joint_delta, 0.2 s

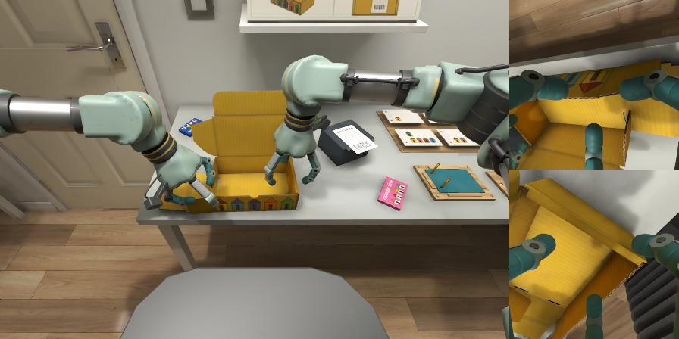R joints 96 26 -97 99 126 -99 -83, 496 -81 96, 0 5 -100, -100 -10 0, 78, tips 0 -47 147, 40 23 147, -40 23 147. L joints 103 45 -109 120 117 -65 12, 429 113 89, 1 -38 -93, -23 90 -37, 50, tips 0 33 134, 29 -16 134, -29 -17 134. Torso joints 275. Base. Head 0 47. Camera 106 1 530, 68 0 -74, 0 -100 0

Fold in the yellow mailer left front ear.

R473499498500467514497501t500500500i500500500m500499500 L500500500499500500500500t500500500i500500500m500500500 B500500500 E500500
